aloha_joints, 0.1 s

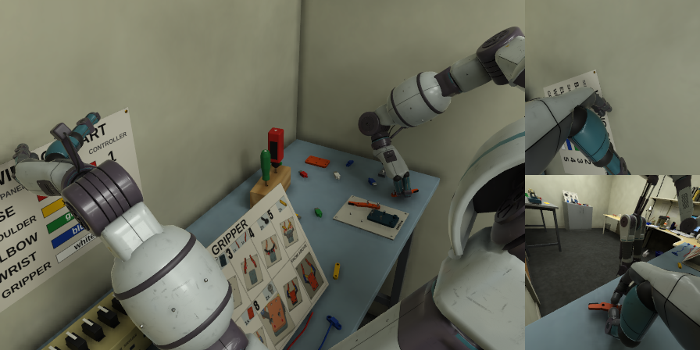R joints 79 73 -113 74 119 -87 -125, 358 -644 16, -30 -16 -94, -54 84 3, 0, tips 24 42 133, 27 70 136, 9 54 82. L joints 36 10 10 114 33 -67 98, 781 247 496, 64 -77 9, -72 -55 43, 119, tips 21 14 152, 30 -130 154, 6 -130 154. Torso joints 562. Base. Camera 83 677 868, 45 -72 -52, -85 -53 0
[0.635, 0.175, 0.172, 1.992, 0.579, -1.174, 1.711, 1.00, 0.021, 0.014, 0.152, 0.030, -0.130, 0.154, 0.006, -0.130, 0.154, 1.379, 1.268, -1.970, 1.289, 2.077, -1.512, -2.184, 0.00, 0.024, 0.042, 0.133, 0.027, 0.070, 0.136, 0.009, 0.054, 0.082, 0.562, 0.000, 0.000, 0.000]

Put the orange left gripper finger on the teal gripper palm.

[0.633, 0.175, 0.173, 1.989, 0.580, -1.172, 1.710, 1.00, 0.021, 0.013, 0.152, 0.030, -0.130, 0.154, 0.006, -0.130, 0.154, 1.444, 1.278, -2.000, 1.355, 2.026, -1.546, -2.185, 0.00, 0.024, 0.047, 0.131, 0.028, 0.064, 0.133, 0.009, 0.054, 0.080, 0.562, 0.000, 0.000, 0.000]
